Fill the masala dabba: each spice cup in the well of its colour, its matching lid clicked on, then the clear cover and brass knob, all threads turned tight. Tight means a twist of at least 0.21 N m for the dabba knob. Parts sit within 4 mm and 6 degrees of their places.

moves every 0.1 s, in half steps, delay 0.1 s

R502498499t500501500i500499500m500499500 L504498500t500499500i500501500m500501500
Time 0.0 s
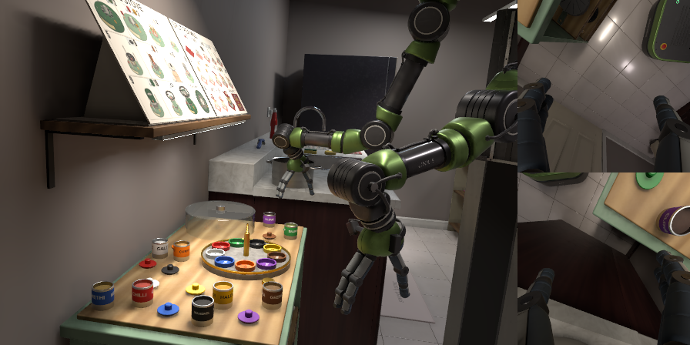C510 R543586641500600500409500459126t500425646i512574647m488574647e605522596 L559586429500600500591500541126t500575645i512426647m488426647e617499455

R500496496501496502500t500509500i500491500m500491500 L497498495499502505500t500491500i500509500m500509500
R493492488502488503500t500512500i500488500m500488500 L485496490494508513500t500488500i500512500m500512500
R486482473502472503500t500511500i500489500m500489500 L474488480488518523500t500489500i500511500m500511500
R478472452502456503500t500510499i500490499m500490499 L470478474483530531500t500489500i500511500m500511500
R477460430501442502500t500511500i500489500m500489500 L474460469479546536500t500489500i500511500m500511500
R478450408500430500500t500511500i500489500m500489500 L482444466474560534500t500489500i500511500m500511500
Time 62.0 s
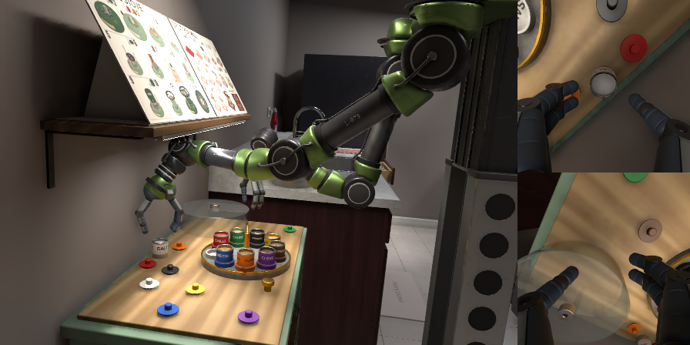C510 R498587601500600501550501413065t500458645i512540646m488540647e586566571 L434592532500600500411500454064t500541645i512460647m488460646e524532497

hold
L502514496t500496500i500504500m500504500
L501530495t500495500i500505500m500505500
L503548493t500495500i500505500
L501554495t500495500i500505500m500505500
L503550493t500495500i500505500m500505500
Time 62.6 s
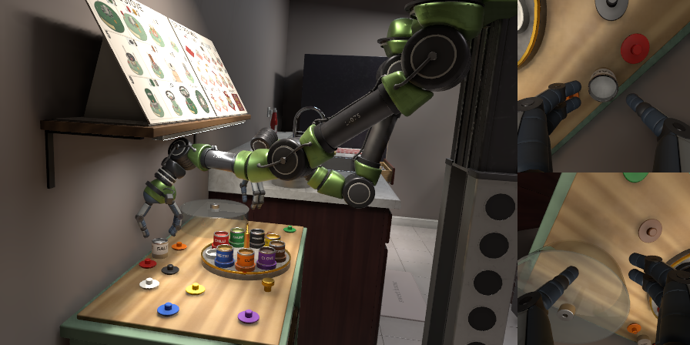C510 R498587601500600501550501413065t500458645i512540646m488540647e586566571 L434597532500600500411500454055t500537645i512464647m488464646e524531497

L502538496t500495500i500505500m500505500
L503524498t500495500i500505500m500505500
L503510498t500495500i500505500m500505500
Lt500495500i500505500m500505500
Lt500495500i500506500m500505500
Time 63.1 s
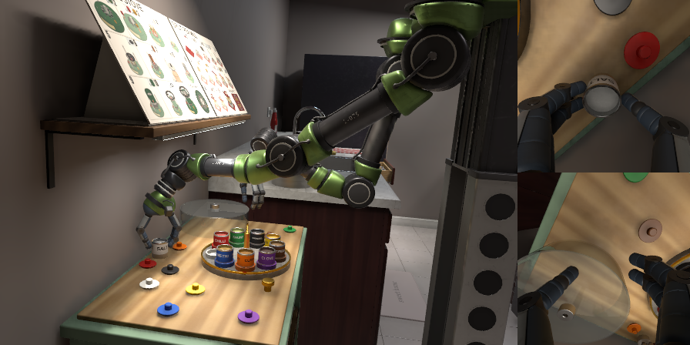C510 R498587601500600501550501413065t500458645i512540646m488540647e586566571 L434604532500600500411500454041t500529645i512471647m488471647e523530497

Lt500498500i500502500m500501500
Lt500494498i500504498m500503499
Lt500490497i500507498m500506498
Lt500489497i500509498m500508498
Li500510498m500509498
L502498496
Li500509498
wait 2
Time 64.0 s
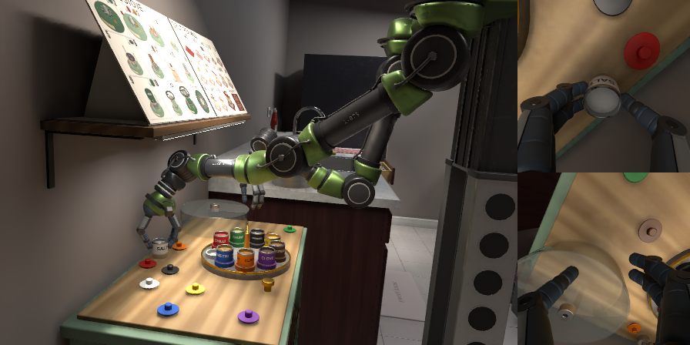C510 R498587601500600501550501413065t500458645i512540646m488540647e586566571 L434604532500600500411500454038t500528645i512472647m488472646e523530497

L508484498
L516472495
L533460492500502500500
L554458489500504500500
L580458482500506500500
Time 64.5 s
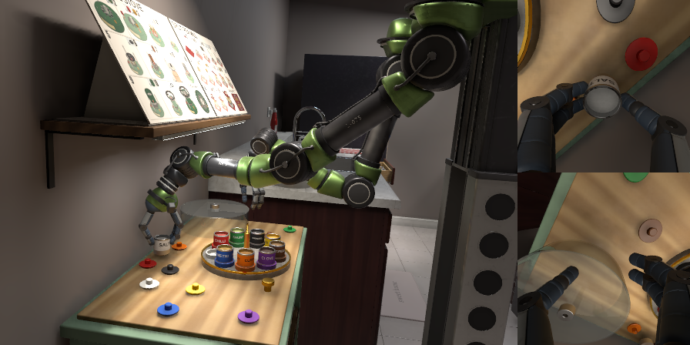C510 R498587601500600501550501413065t500458645i512540646m488540647e586566571 L438599531500600500411500455038t500528645i512472647m488472646e528537495

L603462478500508500500
L620468475500508500500
L627476475500508500500
L626484481500508500500
L620490487500508500500
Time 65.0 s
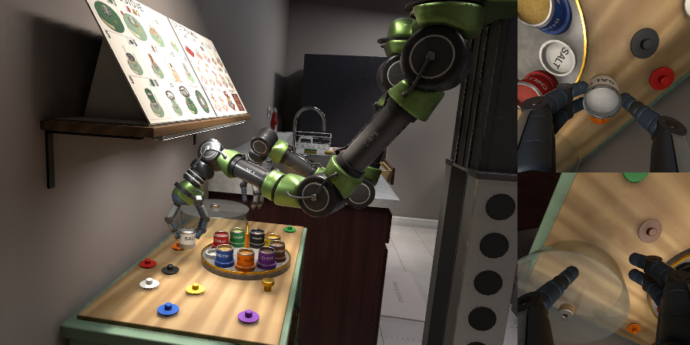C510 R498587601500600501550501413065t500458645i512540646m488540647e586566571 L460594527499600500408499460038t500528645i512472647m488472646e547554487

L602500495499508498500
L582506500
L552508501499504498500
hold
hold
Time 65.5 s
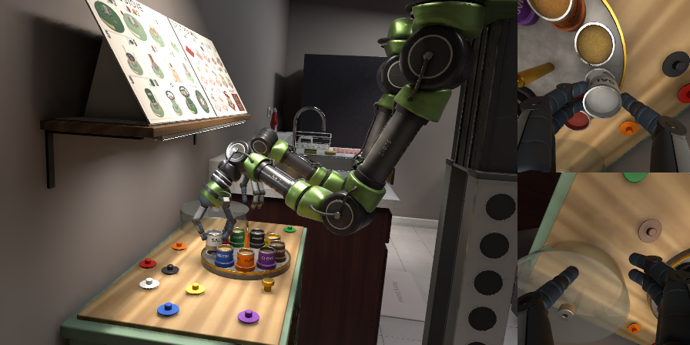C510 R498587601500600501550501413065t500458645i512540646m488540647e586566571 L475594527500600500407500463038t500528645i512472647m488472646e558560483

L504498500
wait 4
L500498500
hold
hold
hold
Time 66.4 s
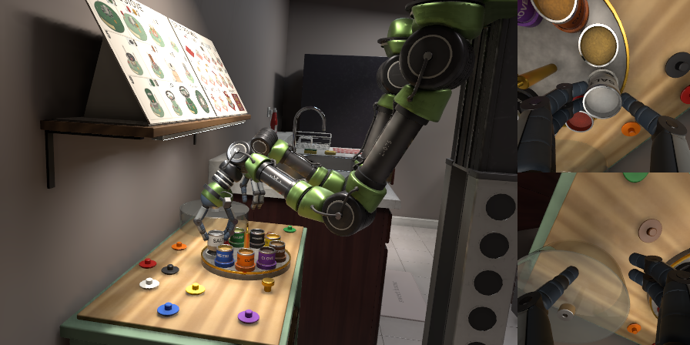C510 R498587601500600501550501413065t500458645i512540646m488540647e586566571 L475594527500600500407500464038t500528645i512472647m488472646e558560483

L503504501
L504508502
L504516502
L503520501
L503524501
L502522499
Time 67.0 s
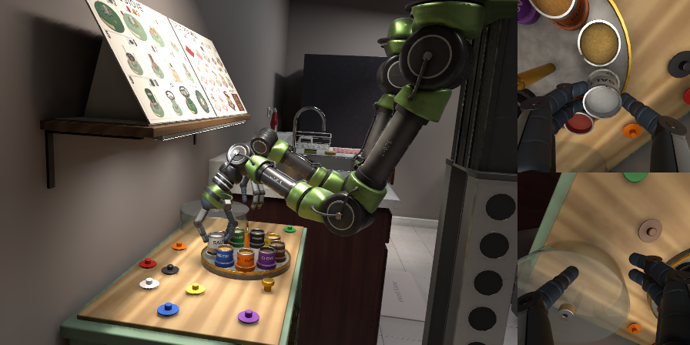C510 R498587601500600501550501413065t500458645i512540646m488540647e586566571 L475597528500600500407500464038t500528645i512472647m488472646e558560482

L502520499
L503520501
hold
hold
hold
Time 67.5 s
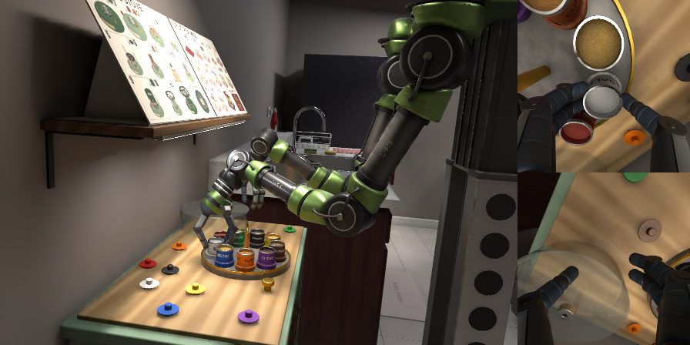C510 R498587601500600501550501413065t500458645i512540646m488540647e586566571 L475600528500600499407500464038t500528645i512472646m488473646e559560482

hold
Lt500492498i500507499m500506499
Lt500497500i500502500m500502500
Lt500501500i500499500m500499500
L502496499t500502500i500498500m500498500
L502480499503500501500t500503500i500497500m500497500
L499460498t500503500i500497500m500496500
L490444494i500497500
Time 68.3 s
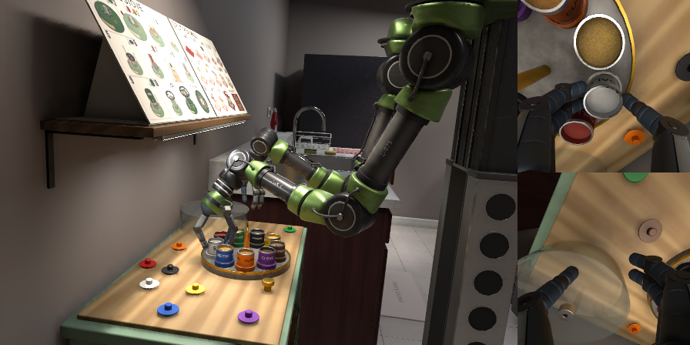C510 R498587601500600501550501413065t500458645i512540646m488540647e586566571 L475599528500600500407500464044t500531645i512470647m488470647e558560482

L476440491500498500500t500502500
L449448484500494500500
L421458477500492500500
L394474468500490500500t500501500
L378488463500488500500
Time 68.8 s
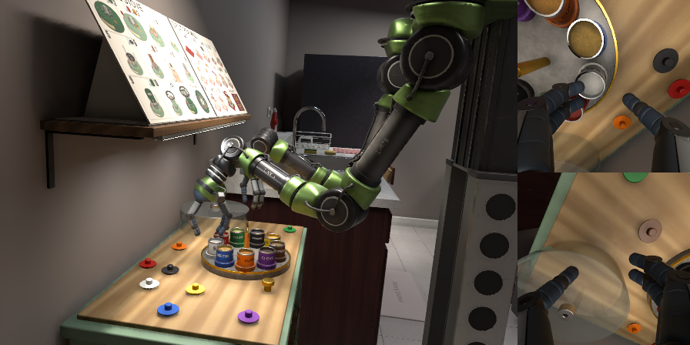C510 R498587601500600501550501413065t500458645i512540646m488540647e586566571 L468590526500600501408500461049t500533645i512468647m488468647e553557484

L370496459500488500500
L372500458501488502500
L382512459501488502500m500499500
L395528460501488502500
L412538466501490502500
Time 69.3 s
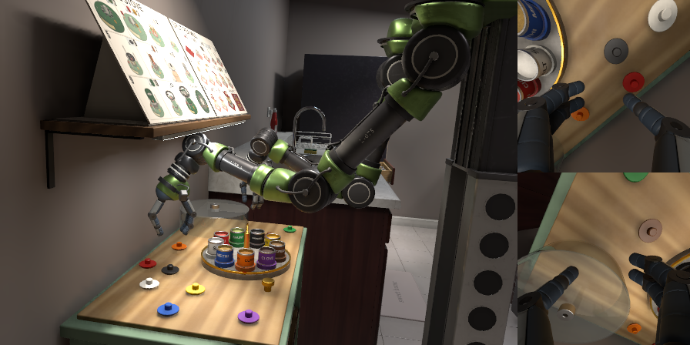C510 R498587601500600501550501413065t500458645i512540646m488540647e586566571 L441590518500600501411501454049t500534645i512468647m488467646e532544487

L430540472501492502500
L456528482
L478516490
hold
hold
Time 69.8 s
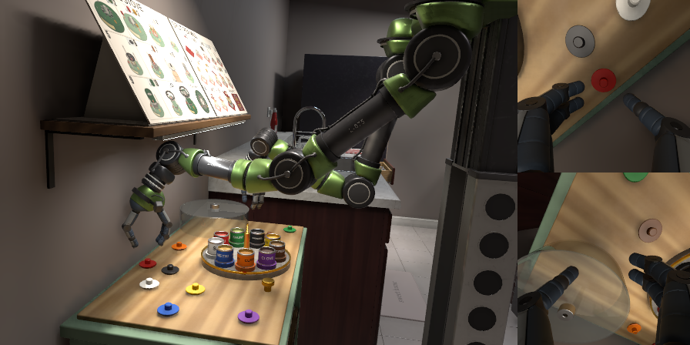C510 R498587601500600501550501413065t500458645i512540646m488540647e586566571 L430596514500600501414501450050t500534645i512467647m488467646e525537487

hold
L503498498
hold
hold
L503506498t500496500i500504500m500504500
L503516498t500495500i500505500m500505500
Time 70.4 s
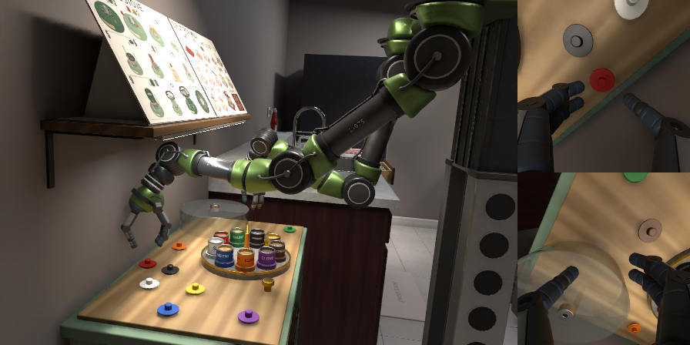C510 R498587601500600501550501413065t500458645i512540646m488540647e586566571 L430596513500600501414500450050t500534645i512467647m488467646e525538487

L502522499i500505500
L502524499t500495500i500505500m500505500
L502526499t500495500i500505500m500505500
L502530499i500505500m500505500
L503532498t500496500i500505500m500505500
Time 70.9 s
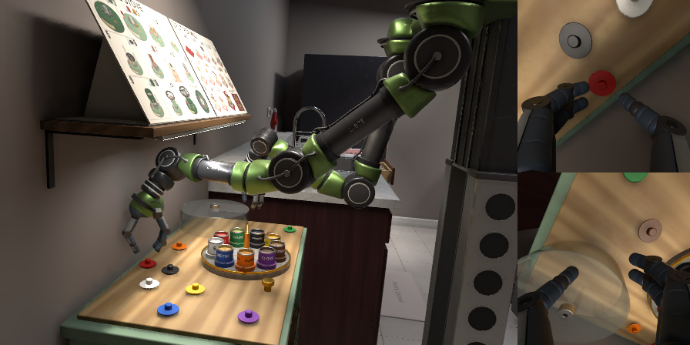C510 R498587601500600501550501413065t500458645i512540646m488540647e586566571 L430601513500600501414500450035t500526645i512475647m488474646e524537487

L502530499t500496500i500505500m500505500
L503526498t500496500i500505500m500505500
L502520499t500496500i500505500m500505500
L502516499t500496500i500505500m500505500
L502512499t500496500i500505500m500505500
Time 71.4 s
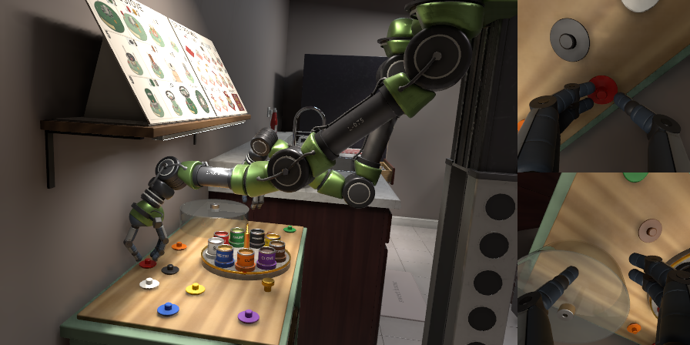C510 R498587601500600501550501413065t500458645i512540646m488540647e586566571 L430607513500600501414500450022t500521645i512482647m488481647e524536487

L502508499t500496500i500505500m500505500
L503504498t500496500i500505500m500505500
Lt500496500i500505500m500505500
Lt500496500i500506500m500505500
Lt500496500i500506500m500505500
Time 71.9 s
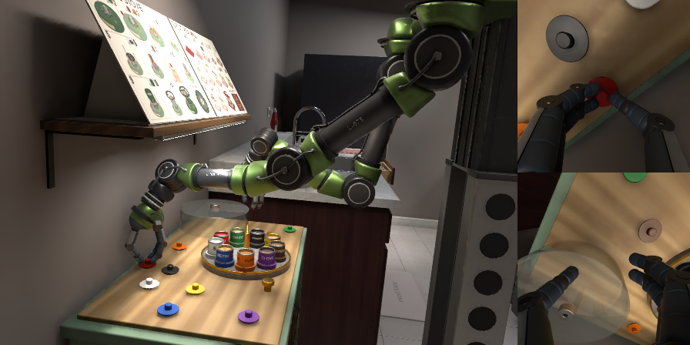C510 R498587601500600501550501413065t500458645i512540646m488540647e586566571 L430608514500600501414500450010t500515645i512488647m488488647e523536488

Lt500501500i500501499m500505500
Lt500498499i500503499m500502499
Lt500493497i500506497m500504497
Lt500489496i500509497m500506497
Lt500489496m500507497
L503498498i500509497
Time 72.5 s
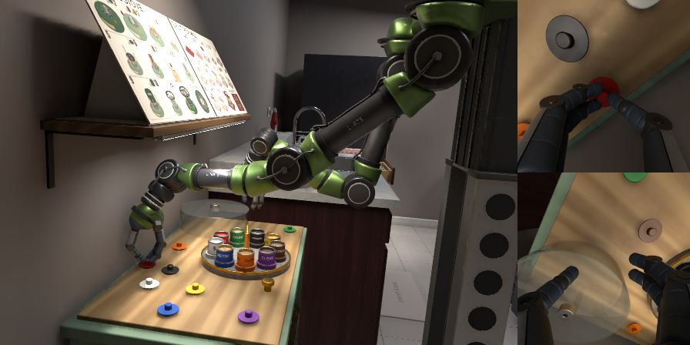C510 R498587601500600501550501413065t500458645i512540646m488540647e586566571 L430608513500600501414500450005t500513645i512490647m488491646e523536487

L507482500498500501500t500491496
L516460507497500499500
L533430520
L552410532
L571408541
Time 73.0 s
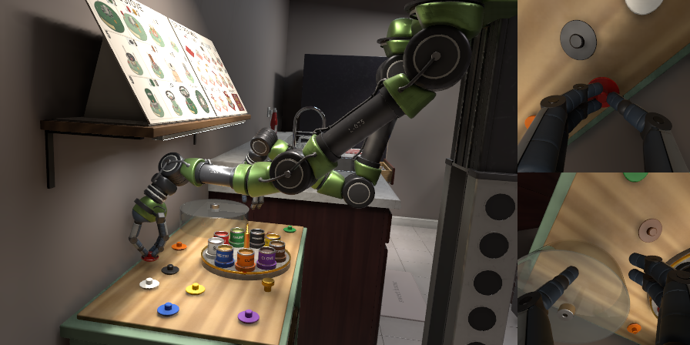C510 R498587601500600501550501413065t500458645i512540646m488540647e586566571 L433600516500600500414500450005t500512645i512490647m488491646e527540488

L582418547
L590444553
L599468560
L610486567
L619492571
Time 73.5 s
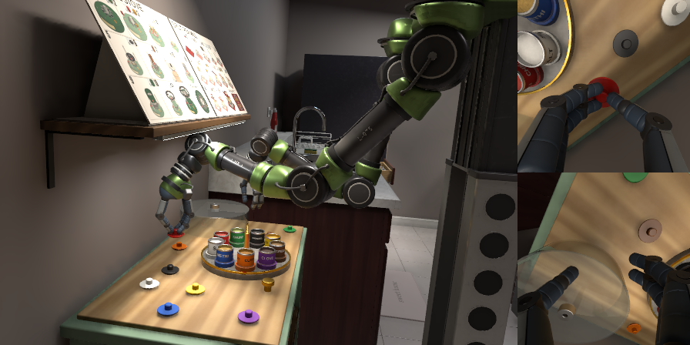C510 R498587601500600501550501413065t500458645i512540646m488540647e586566571 L451589527500600500414500450005t500512645i512490647m488491646e539547490

L626494571
L627496569
L614500558
L591506543
L559506525
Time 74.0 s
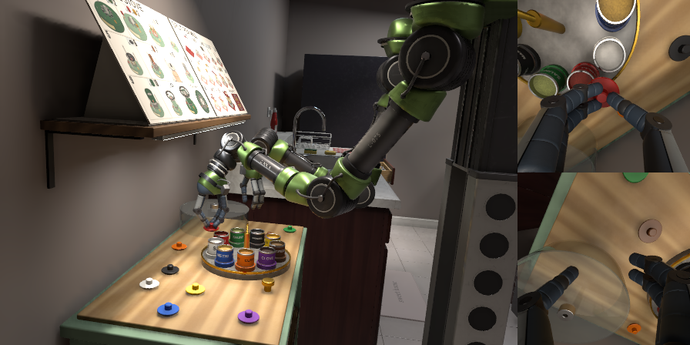C510 R498587601500600501550501413065t500458645i512540646m488540647e586566571 L474589541500600500414500450005t500512645i512490647m488491646e551554493

L531504512
hold
L504500500
hold
hold
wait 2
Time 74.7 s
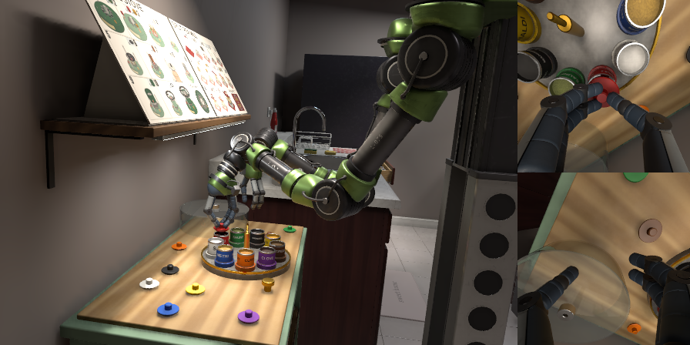C510 R498587601500600501550501413065t500458645i512540646m488540647e586566571 L477590542500600500414500450005t500512645i512490647m488491646e553554493

hold
L501498497
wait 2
L502504499
L503510501
L503516501
L503520501
L502522499
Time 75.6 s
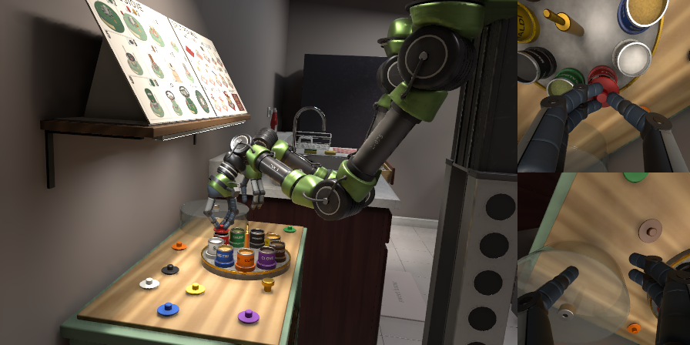C510 R498587601500600501550501413065t500458645i512540646m488540647e586566571 L477592543500600500414500450005t500512645i512490647m488491646e553555493

L502522499
L502520499
L502522499
L502526499
L501530497
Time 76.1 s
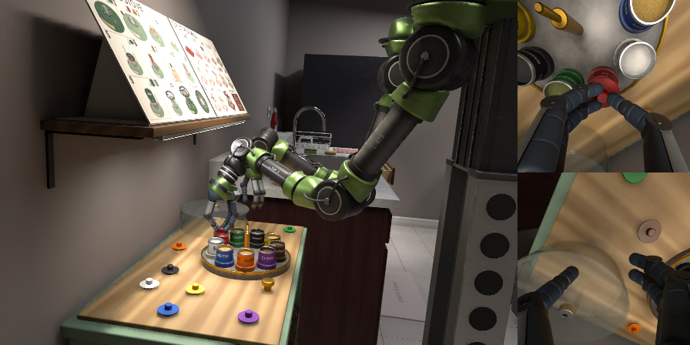C510 R499587601500600501550501413065t500458645i512540646m488540647e586566571 L478594543500600500414500450005t500513644i512491646m488492646e553554493

hold
hold
hold
R498500501500498500500t500504500i500496500m500496500 L501514497t500493497i500506498m500505498
Rt500512500i500488500m500488500 L501502497t500498499i500502499m500502499
Ri500488500m500488500 L501498497t500501500i500499500m500499500
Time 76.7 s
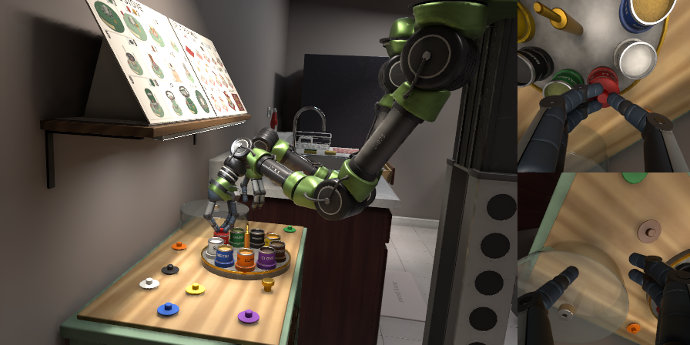C510 R499587601500600501550501413064t500459645i512540646m488540647e586566571 L478594543500600500414500450005t500513644i512491645m488491645e553554493

R498498497t500512500i500488500m500488500 L501496497t500502500i500498500m500498500
R493498481499498498500t500503500i500498500m500497500 L504482495t500504500i500497500m500497500
R482496462499492498500t500502500i500498500m500497500 L506468487t500504500i500496500m500496500
R465496434499486498500t500502500i500498500m500498500 L511460468t500513501i500484501m500483501
R451496410500478500500t500506499i500494499m500494499 L516462441t500511501
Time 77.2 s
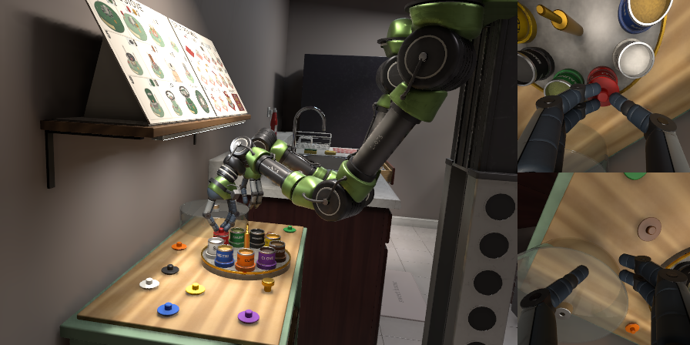C510 R497587598500600500553500415039t500472645i512528647m488527647e584565571 L478591542500600500414500450013t500517644i512487645m488487645e554555492

R440498391500474500500t500501500i500499500m500498500 L523474409i500489501m500488501
R435498380500472500500t500505499i500496499m500495499 L528482383
R432498375498472501500t500499500i500500501m500501500 L532490367
R432498375498470501500 L534496358t500501501
R432498375498470501500t500498501 L538498356
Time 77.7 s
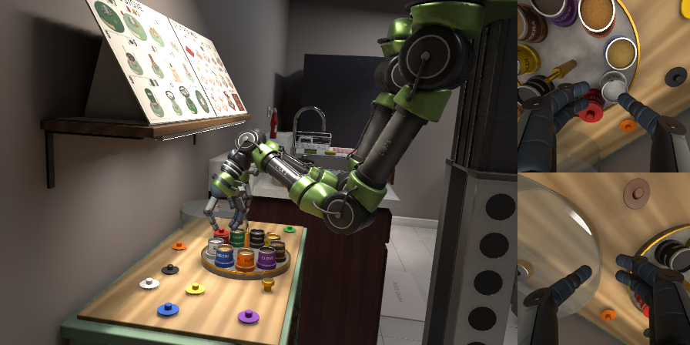C510 R484587576501600501567500425030t500476645i512524646m488523646e575563566 L482587523500600500414500450037t500527645i512474647m488473647e562562479

R431496376498470501500 L537500355
R432498378498470501500 L535500356
R432498378498470501500 L535500356
R432500378500470500500 L536500357
R433500377500472500500 L536500357
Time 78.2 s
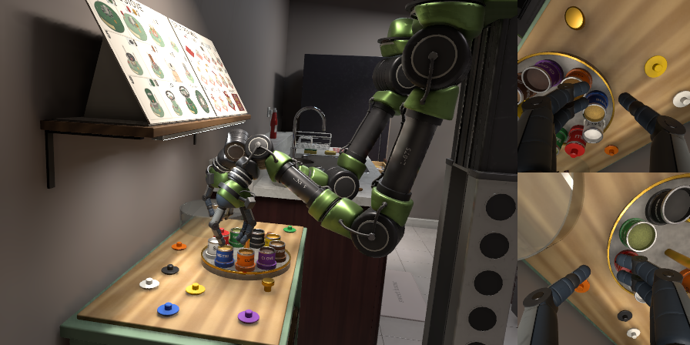C510 R471587552501600500581499441033t500474645i512524647m488524646e564557558 L489587494500600500414500450038t500528646i512474647m488473647e576567465

R435502376499472503500 L536502357498500501500
R435504376499472503500 L536502357
R436508377498470501500 L537500359
R435510380498470501500 L535500363
R439522385498472501500 L531500381
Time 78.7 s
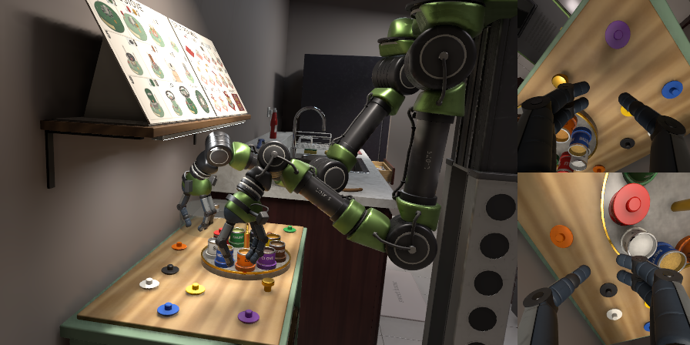C510 R457588527501600501591499458033t500474645i512524647m488524646e552547547 L496587466500600500413500450038t500528646i512474647m488473647e590568459

R444534394498474501500 L524500404
R454542411498478501500 L517500439
R465538430499482503500
R479526457
R489514478
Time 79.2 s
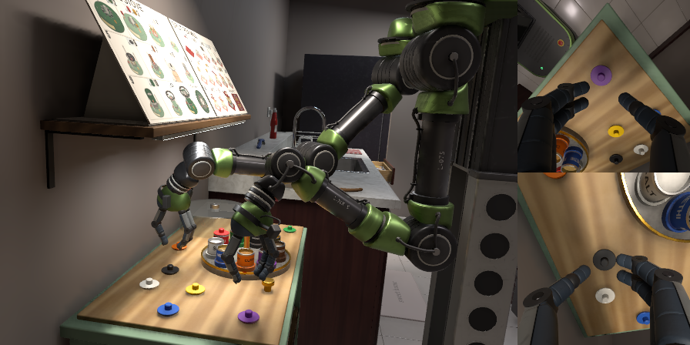C510 R447595508501600501596499473033t500474645i512524647m488524646e542536538 L500587450500600500414500450038t500528646i512474647m488473647e594568459

R499504494498498501500
hold
R501498502
hold
hold
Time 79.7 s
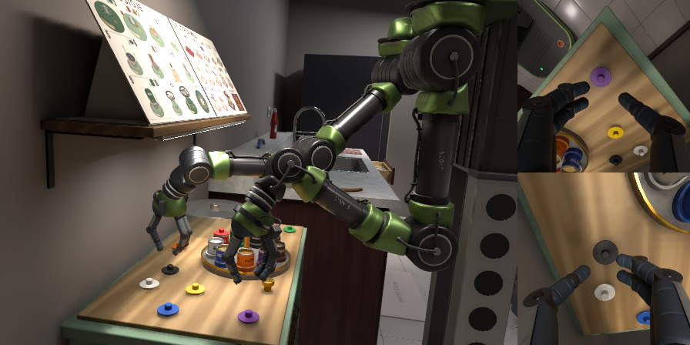C510 R446596506501600500597500475033t500474645i512524647m488524646e542535537 L500587450500600500414500450038t500528646i512474647m488473647e594568459

hold
hold
R503498505 L502498503
L503498505
R503498505
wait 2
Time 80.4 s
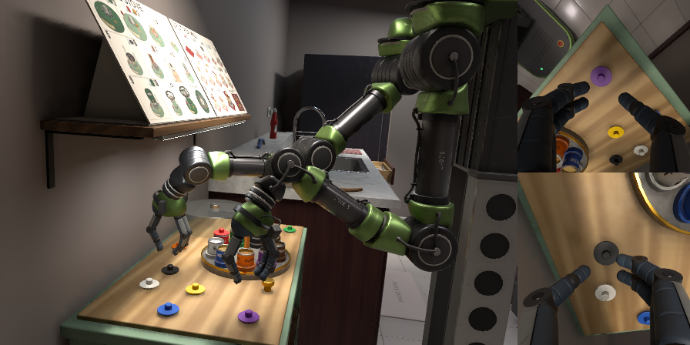C510 R446596506500600500597500474033t500474645i512524647m488524646e542535538 L500587451500600500414500450038t500528646i512474647m488473647e594568459

R504498502
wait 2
R504514502t500505500i500494499m500495500
R505532501
R505550501t500505500i500494500
R504556500t500505500i500495500m500495500
R503550501t500505500i500495500m500496500
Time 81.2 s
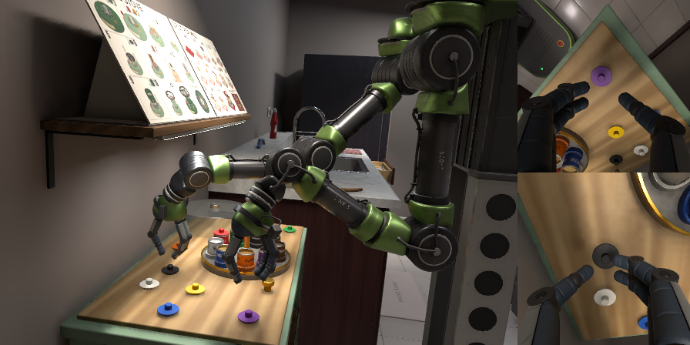C510 R447602506501600500597499474023t500479645i512519647m488519646e541535537 L500587451500600500414500450038t500528646i512474647m488473647e594568459

R503540501t500505500i500495500m500495500
R504524502t500505500i500495500m500495500
Rt500505500i500495500m500495500
Rt500505500i500495500m500495500
Rt500505500i500499500m500495500
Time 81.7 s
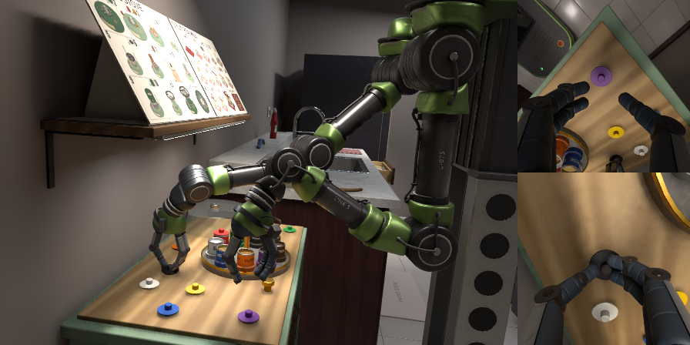C510 R447608506500600500597500474009t500486646i512512647m488513647e541533537 L500587451500600500414500450038t500528646i512474647m488473647e594568459

Rt500501499i500498499m500499499
Rt500505498i500495498m500496498 L501498502
R504500502t500508496i500492497m500493497 Lt500499500
R508486505t500510496i500491497m500492497 L501502502500502500500t500495499i500503500m500503500
R512468512t500510496m500492497 L502506503500504500500t500498500i500502500m500502500
R524446525i500492497m500492497 L502512503500506500500t500496499i500503499m500503499
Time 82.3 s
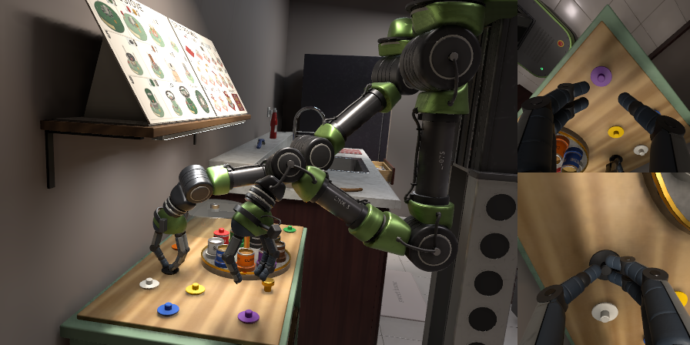C510 R447608506501600500597500474006t500488645i512510647m488512646e541534537 L500587451500600500413500450036t500527646i512474647m488474647e594568459

R541430541 L502516503500510500500t500501500i500501500m500501500
R561424559 L502522503500512500500i500499500
R575424572 L503526505500514500500i500499500
R585430580 L503528505500514500500
R594440584 L503526505500514500500
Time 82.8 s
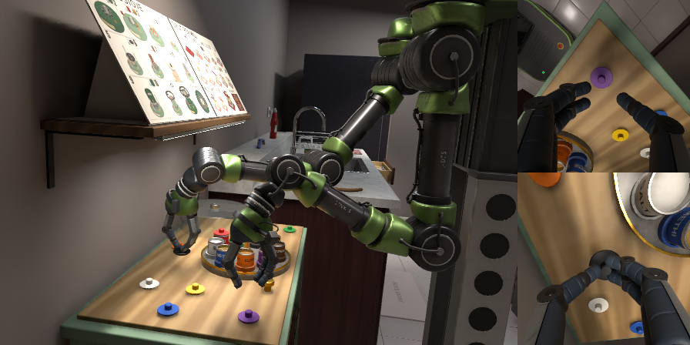C510 R456594516500600500597500474005t500489645i512510647m488512646e554549546 L500592451500600500410500457033t500526645i512475646m488476647e597568459

R600454585 L500522504500512500500
R606464584 L502518503501510502500
R609474582
R613480577
R615492576 L501500502498502501500
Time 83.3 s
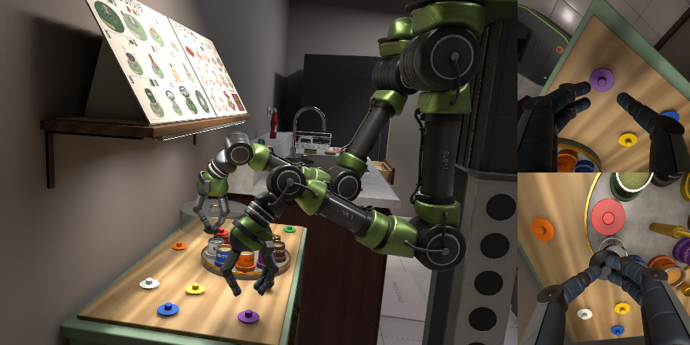C510 R476586532500600500597500474005t500489645i512510647m488512646e572560556 L500596452500600500407500463033t500526645i512475646m488476647e599568459

R616504573
R612514575
R608518575
R591518567
R572516555
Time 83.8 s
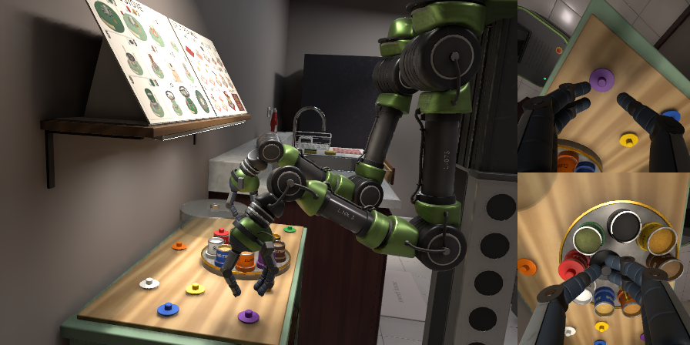C510 R497587547500600500597500474005t500489645i512510647m488512646e593567564 L500596452500600500407500464033t500526645i512475646m488476647e598568459

R546512533 L502500499
hold
hold
R504500502
hold
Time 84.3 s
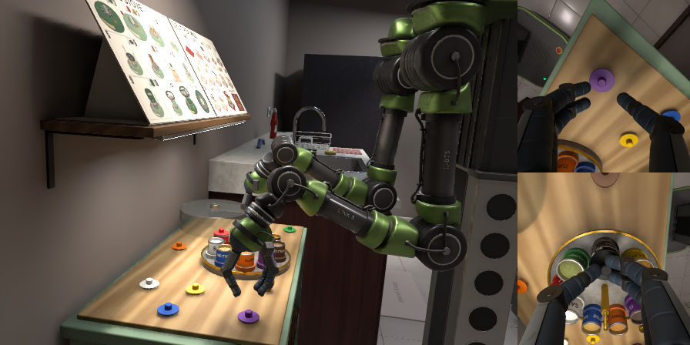C510 R504589553500600500597500475005t500489645i512510647m488512646e599568566 L500596452500600500407500464033t500526645i512475646m488476647e598568459

L503498501
R503500501 L503500501t500496500i500503500m500504500
R500504500 L503516501t500495500i500504500m500505500
R500510500 L503534501m500505500
R500516500 L504550500t500495500i500504500m500505500
R500520500 L504558500t500495500i500504500m500505500
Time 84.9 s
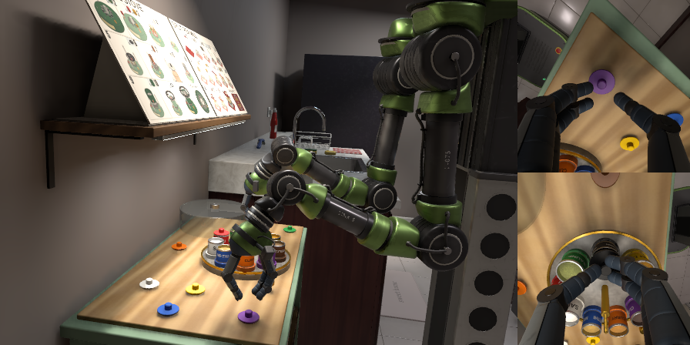C510 R504591553501600500597499474005t500489645i512510647m488512646e599568566 L500600452500600500407500464024t500521645i512479646m488481647e600568459

R502522499 L504552500i500504500m500505500
R502522499 L502542499t500495500i500504500m500505500
R502520499 L502526499t500495500i500504500m500505500
R503522501 Li500504500m500505500
R503526501 Lt500495500i500504500m500505500
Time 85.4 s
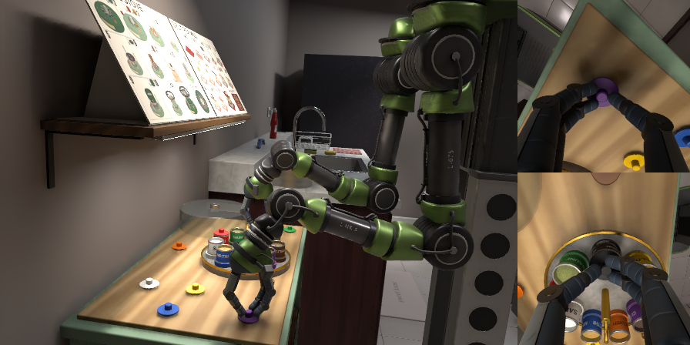C510 R504593553500600500597500475005t500489645i512510646m488512646e600568566 L501608451500600500407500464010t500514645i512485646m488488647e602567459

R501528502 Lt500501500i500504500m500501500
Lt500501500i500504501
R503528501 Li500504500m500499499
Li500505500
Li500506500
Lt500498499i500501499m500502499
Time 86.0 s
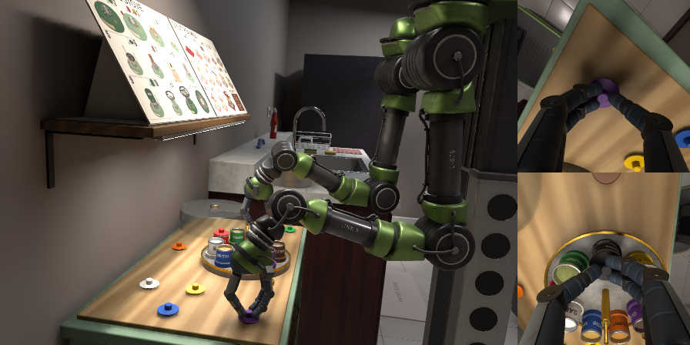C510 R504594553499600500597501475005t500489644i512510646m488512646e600568566 L501608451500600500407500464009t500515646i512491647m488488646e602567459

Lt500493498i500504498m500505499
R503526501t500507497i500494498m500494498 L497500502t500489496i500506497m500508498
R503514501t500502499i500498499m500498499 L498490504t500492497i500505498m500505499
R503502501499498498500t500499500i500501500m500501500 L499480510m500506498
R503500501t500498500i500502500m500502500 L501468521i500505498
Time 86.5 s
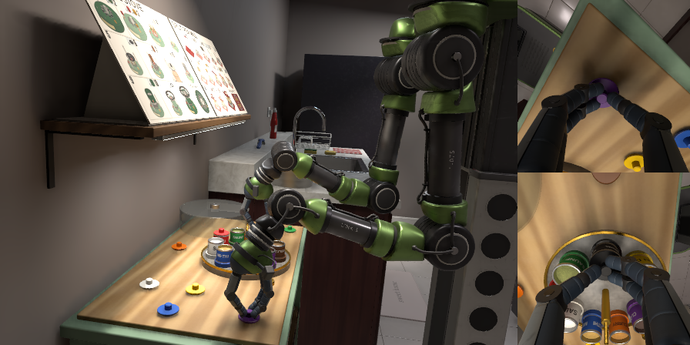C510 R504594553500600500597500475006t500489644i512511645m488512645e600568566 L501607452500600500407500464005t500512645i512492646m488489647e602567459

R503496501500500500500t500496501i500504501m500504501 L504462535
R501484502t500495501i500505501m500505501 L511460554t500493497m500507497
R498470501t500487501i500513501m500512501 L517460571502500499500
R484460500t500488501 L519462586
R468460501t500492500i500508500m500507500 L520464595
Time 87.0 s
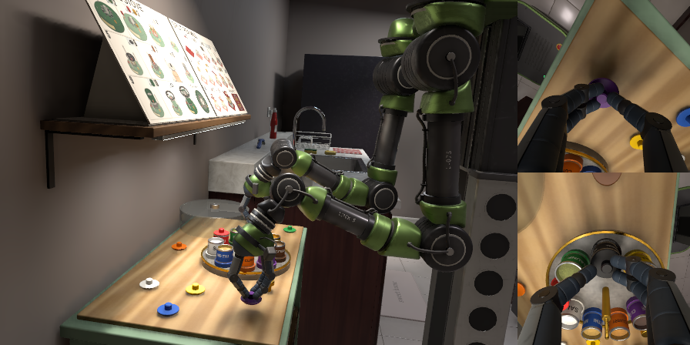C510 R503590553500600500597500475028t500477645i512522646m488522646e598568566 L502600463500600500407500464005t500512645i512492646m488489646e601567457

R439470499t500497500m500502500 L519468598
R413482498 L518470601
R390490496 L518472601
R378496494 L520472600
R370498494 L521472602i500506497m500508497
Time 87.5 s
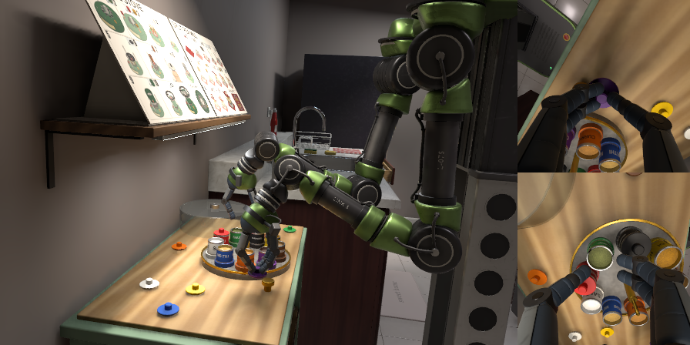C510 R486587552500600500597500475033t500475645i512525646m488524646e581564563 L505594482500600500407500464005t500512645i512492646m488489646e595568456

R369502495 L521472602t500491497i500507497m500509497
R369510495 L520474604
R370518494 L521478602m500509496
R375530493 L520484600
R384540493 L519492591
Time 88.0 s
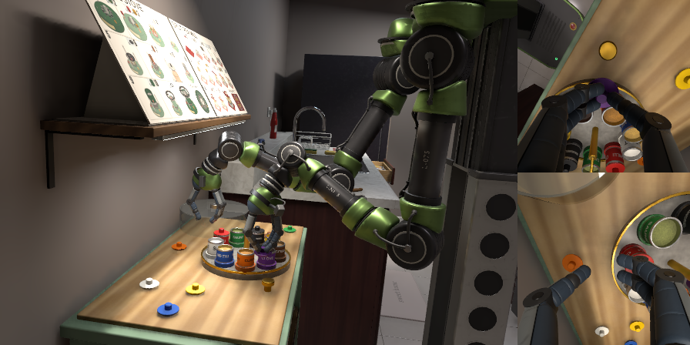C510 R460589551501600500597499475033t500475645i512525646m488524646e559555560 L509589503500600500407500464004t500512645i512492646m488489646e587568460

R403542493 L516498577
R425538496 L513504560
R454526497 L509504539
hold
hold
